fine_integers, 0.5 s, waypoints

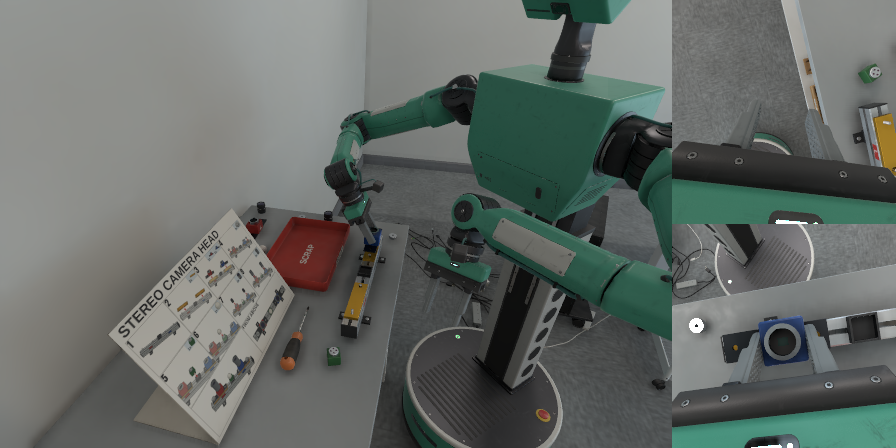R 388 -236 113, -33 34 -88, 70 71 1, 44. L 494 151 185, 40 16 -90, 36 -93 0, 50. Base. Camera 946 518 744, -42 -73 -54, -86 50 -1
38812,-23568,11279,-10172,-24754,-2636,4449,49383,15058,18535,-29330,-5506,-6644,4999,0,0,0

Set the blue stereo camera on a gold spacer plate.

38832,-23732,10649,-10158,-24726,-2626,3456,49383,15022,18539,-29340,-5512,-6640,4999,5,0,1
